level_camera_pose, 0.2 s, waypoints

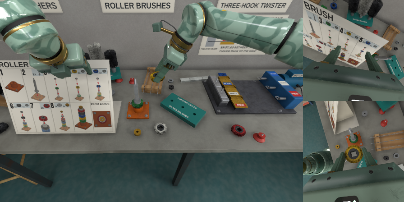R 24 296 426, -48 88 5, 9 -1 100, 52. L -244 253 372, -13 82 56, 97 -1 24, 76. Base. Head 0 46. Camera 518, 0 72 70, 100 0 0
R506574356452588505509499600052 L439563343487582556597499524076 B500500500 E500500

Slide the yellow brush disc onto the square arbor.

R503573357452588504507499600048 E499500
